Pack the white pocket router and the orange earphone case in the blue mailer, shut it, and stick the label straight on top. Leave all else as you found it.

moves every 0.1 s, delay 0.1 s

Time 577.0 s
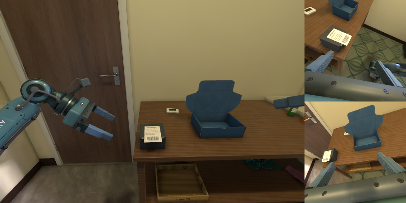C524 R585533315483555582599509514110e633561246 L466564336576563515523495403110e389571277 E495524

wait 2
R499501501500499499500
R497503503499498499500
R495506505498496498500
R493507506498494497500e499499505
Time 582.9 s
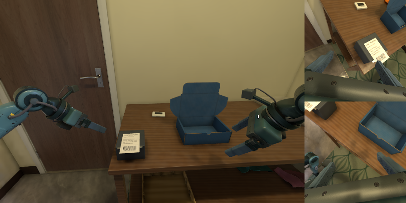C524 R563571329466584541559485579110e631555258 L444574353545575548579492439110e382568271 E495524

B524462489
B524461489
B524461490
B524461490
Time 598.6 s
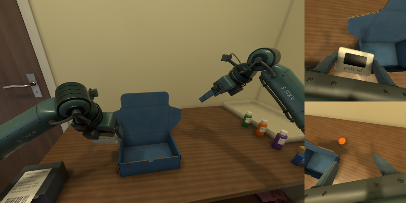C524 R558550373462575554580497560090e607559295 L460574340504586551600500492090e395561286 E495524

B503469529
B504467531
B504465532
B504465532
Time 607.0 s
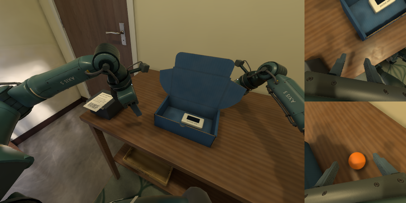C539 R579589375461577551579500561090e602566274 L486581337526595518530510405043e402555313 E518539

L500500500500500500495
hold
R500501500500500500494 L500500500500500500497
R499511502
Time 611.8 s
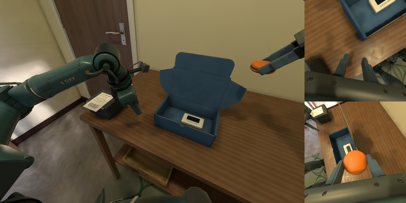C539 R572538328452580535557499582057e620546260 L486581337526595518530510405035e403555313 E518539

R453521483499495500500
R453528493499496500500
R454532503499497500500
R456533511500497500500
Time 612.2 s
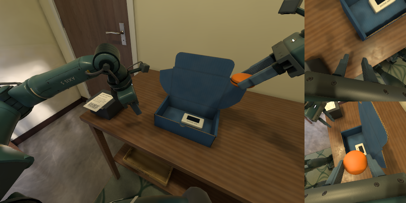C539 R555547324451581531553500585057e617552263 L486581337526595518530510405035e403555313 E518539

R459533518500497500500
R461532522500498500500
R463532526500498500500
R464531528500498500500
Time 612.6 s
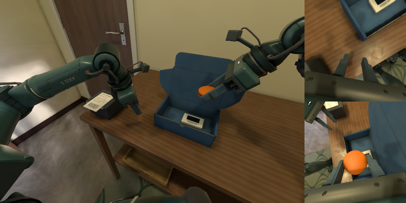C539 R537561331449581528549500587057e608558271 L486581337526595518530510405035e403555313 E518539

R466530530500498499500
R469529530500498499500
R475523525
R482517518500499500500
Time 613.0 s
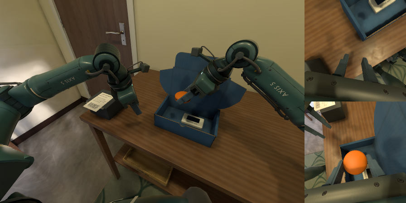C539 R523573343449582526546501589057e596561279 L486581337526595518530510405035e403555313 E518539

R491508510
R497503504
hold
hold
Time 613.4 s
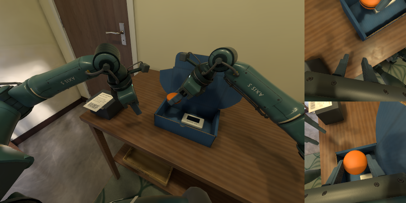C539 R519576347449582526546500589057e593561281 L486581337526595518530510405035e403555313 E518539

R501514501
R501530502
R501540502
R500541502
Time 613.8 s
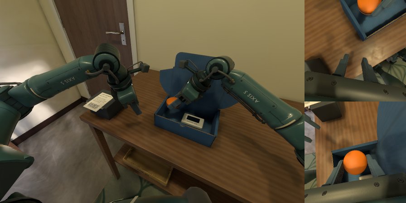C539 R519587348449582526546501589057e594566279 L486581337526595518530510405035e403555313 E518539

R501538502
R501531502
R501524501
R500519500
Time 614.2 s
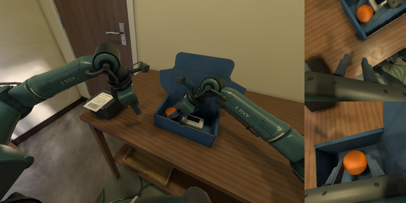C539 R519600348449582526546501589057e593573276 L486581337526595518530510405035e403555313 E518539

R500511500
R500504500500500500513
R500503500500500499500
hold
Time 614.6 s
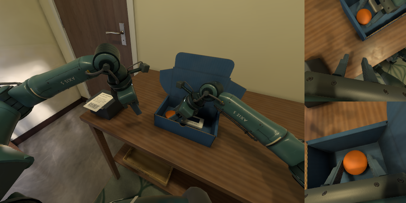C539 R519603349449582527546500589070e593574276 L486581337526595518530510405035e403555313 E518539

hold
hold
hold
R500486500 L501489508500505501500
R500470499 L503478516499510503500
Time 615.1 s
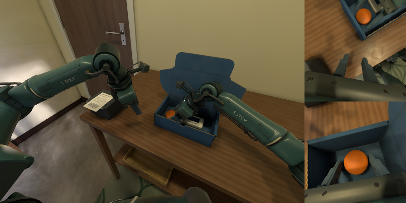C539 R519601348449582526546500589070e593573276 L486580338526595517528510404035e403554313 E518539

R498457498 L504473523498513505500
R500455496499500500495e500482508 L505474527498516505500
R510458488498500497500 L506478532499517505500
R522464478496500493495 L507483536499517505500e526480514
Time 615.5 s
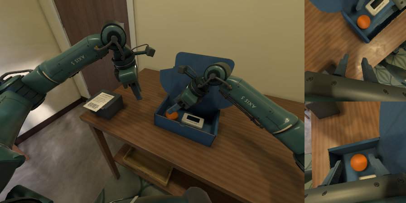C539 R521583346451583525546500589065e595565279 L488569349522597509505508400035e413549320 E518539

R533470472496500492494 L509489541499517506500e529476514
R539476470496500493500e514491494 L510493544499517506500e532474512
R544481470496500493496e528488482 L513496546499517505500e540477513
R546481472496500494500 L516495545500517505500
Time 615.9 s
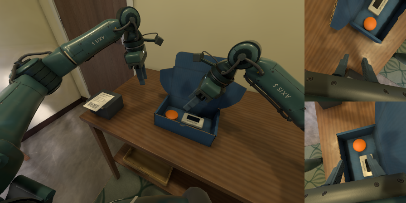C539 R536572334461590521546500589055e604559274 L493565367515599501479504402035e428538325 E518539

R548482475496500494495 L519493536500516505500
R549482478496499493500 L520490526500515505500
R551482482496499493495e524474478 L516489514500513505500
R552482487496500493500e523466477 L511490506500509504500
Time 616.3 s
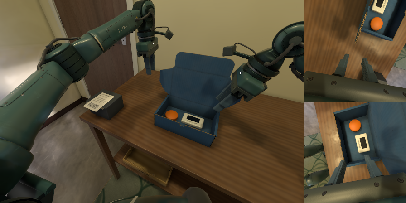C539 R557565324470594516545500589045e616550265 L500561378508600497458500409035e448530327 E518539

R553482494495500492494e518465480 L506495502500505502500
R552484501495500491500e510464485 L502499501
R548489513494500490495e501463495
R541495524494500490500e490467509
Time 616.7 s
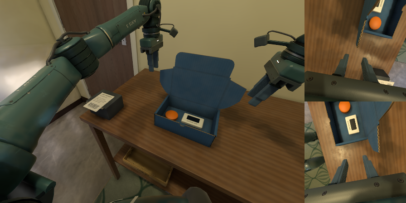C539 R579558325482598509546500589034e620534259 L502559379506600496454499411035e452529327 E518539

R525502527495500490500e484479518
R510509524496500491500e482490521
R501508515
R499503506500500498500
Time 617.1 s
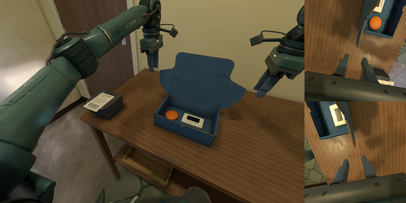C539 R586560335493600503546501589034e614529265 L502560379506600496454500411035e452529326 E518539

hold
hold
hold
hold
R492502504500500500496 L509503496500500500496
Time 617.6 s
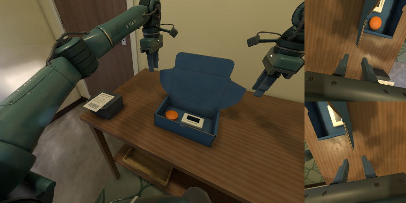C539 R586560335494600503546500589034e614529265 L502560379506600497454500411035e452529327 E518539

R485505508500500500492 L518507492500500500492
R483507509 L520509491
R486507508500500500496 L517509492500500500496
R487507507 L515508493
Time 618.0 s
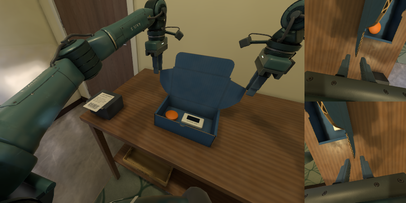C539 R580563338494600503546500589022e611530269 L508563376506600497454500411023e455531327 E518539

R488507507 L513507494
L508504496
R497501501
R500500500
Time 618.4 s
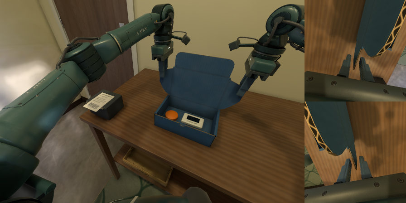C539 R577565340494600503546500589022e609530271 L513565374506600497454500411023e457532327 E518539

R500500500500500500478 L500500500500500499478
hold
L500500500500500500500
hold
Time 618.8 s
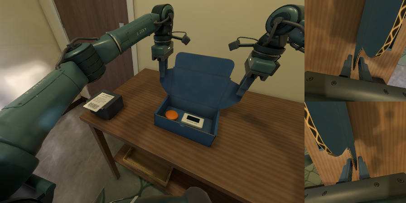C539 R576565340494600503546500589007e609530271 L513565374506600497454500411009e456532327 E518539

hold
hold
R500500500500501500500 L500500500500499500500
R499500498500506500500 L499500498500494500500
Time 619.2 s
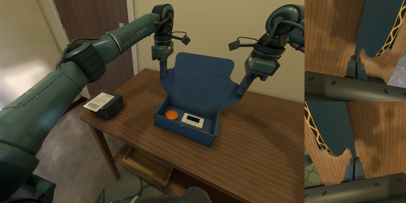C539 R576565340494600503546500589002e609530271 L513565374506600496454500411002e457532327 E518539

R498500497500511500500 L498500496500489500500
R497500496500515500500 L498500495500485500500
R496500495500518500500 L498500494500482500500
R496500495500519500500 L499500494500481500500
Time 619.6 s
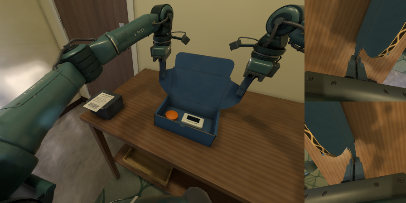C539 R575565338495600505563500577002e610530270 L512565372507600498474500404002e453533327 E518539

R495500495500519500500 L499500494500481500500
R495500496500519500500 L499500494500481500500
R495500496500519500500 L500500493500481500500
R495500497499519500500 L500500493499481500500
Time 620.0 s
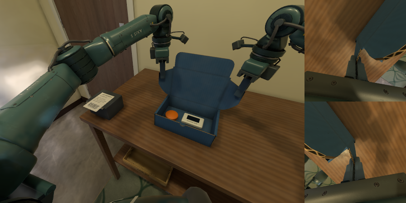C539 R573565336496600506582500557002e611530269 L512565369507600500501500400002e449534327 E518539

R494500497499520500500 L501500493499481500500e495495500
R494500497499520500500 L501500494500480500500e495494500
R494500497500519500500 L502500494500480500500e495497499
R494500498500519500500 L502500494500481500500
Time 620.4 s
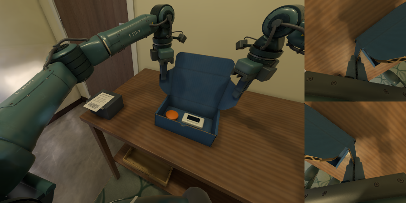C539 R571565335498600507595500532002e611529269 L512565366507600502529500404002e447532327 E518539

R494500499500519500500 L502500494500481500500
R494500499500519500500 L502500494500481500500
R493500498501519499500 L502500493500481499500
R493501498502520499500 L502501493501481498500
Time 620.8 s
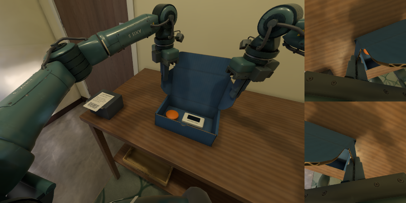C539 R568564334500600508600500505002e610529270 L513565364506600505554501416002e446532327 E518539

R493501498503520499500 L502501493502480498500
R493501498503519499500 L503501493502480498500
R493501498503519499500 L502501493502481497500
R493502498505519499500 L501502492504482496500
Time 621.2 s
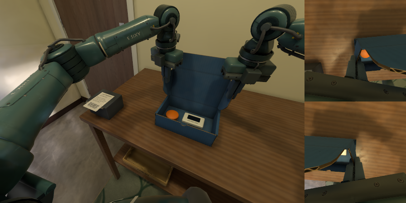C539 R564565333504599512597499478002e609528270 L515565360507599510575502434002e444533327 E518539

R492503497507518498500e501495498 L501503492505482495500
R493504496508517497500 L501504491506482494500
R493505495510516497500 L500505491507483493500
R493506494511514497500 L499507491509486492500
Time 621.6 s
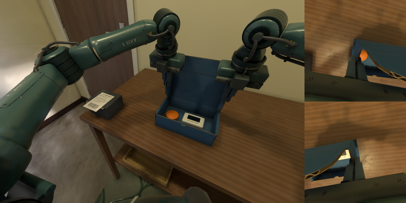C539 R561567332511597523589500455002e610527269 L515567356511597523589500454002e439535327 E518539

R494507493513512496500 L498508491510489491500
R495509492514507494500 L495510491512493491500
R496511490516503492500 L493512490515497491500
R496513490517502491500 L493513490516499491500
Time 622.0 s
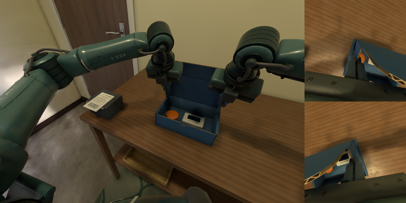C539 R558571329521589541585504447002e611527268 L514571352520589542593496462002e430538326 E518539

R497513490517502491500 L493514491516499491500
R498514491516501491500 L494515492516499491500
R498516492516501490500 L494516493516499491500
R499516493516502491500 L495517494516499491500
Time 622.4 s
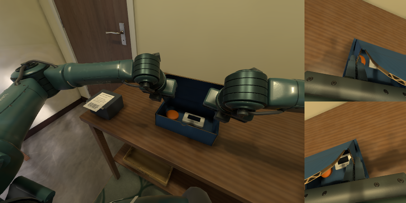C539 R556576325531572561585507448002e611529270 L512576349531572562592494461002e421545323 E518539

R499515494516502491500 L495516495515500492500
R500513495513501493500e490504510 L496513496512500493500
R500510497509501495500e489499509 L497510497509499495500
R501505499505501497500e494498505 L498506499504499497500
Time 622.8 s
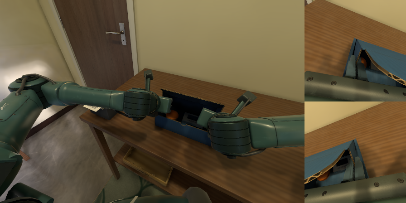C539 R555582323538555574586509450002e607531274 L511582346537555575591492460002e417552321 E518539

L498503500501500499500
R502500500
hold
R502500500500502499516 L499501500
hold
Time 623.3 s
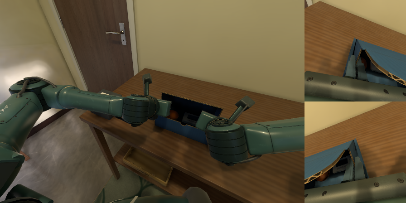C539 R554582323538555574586508450002e606531274 L511582346538554575591492460002e417553321 E518539

R502500500500501500500
hold
R499499499
R494493491498500501500e496485501
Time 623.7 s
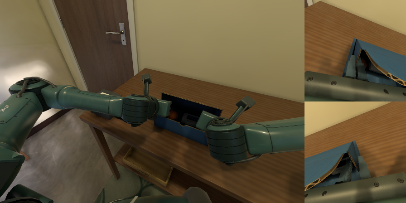C539 R555582323539555574585508449018e606531274 L511582346538554575591492460002e416553321 E518539

R491486482496500502500e493468499
R497483477494500504500e500466490
R507484477491499505503e515477478
R521486481489497505500e531489463
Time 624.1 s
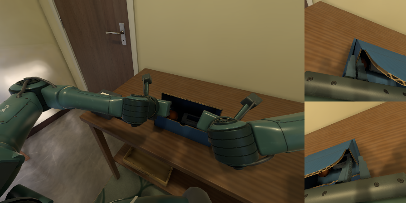C539 R554577315537561570585508448018e607520270 L511582346538554575591492460002e417553321 E518539

R528489486487494505507e539497452
R523492493488489504500e534501453
R513493499490485503506
R508492504491484502500
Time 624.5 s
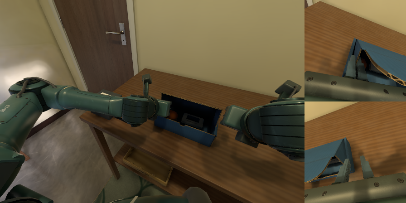C539 R563572310525575562591505458032e621519251 L511582346538554575591492460002e416553321 E518539

R507491506491484502507
R506490509491484502500
R505490510491484502508
R504489512491484501500
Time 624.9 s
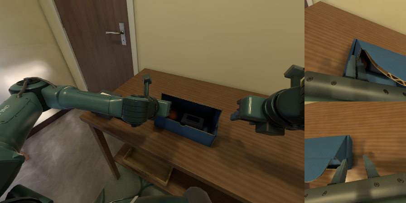C539 R566568313508583555598504479045e626521243 L511582346538554575591492460002e416553321 E518539

R503488514491483501510
R500488517491483502500
R498488518491484502513
R493488519492484502500e490494518
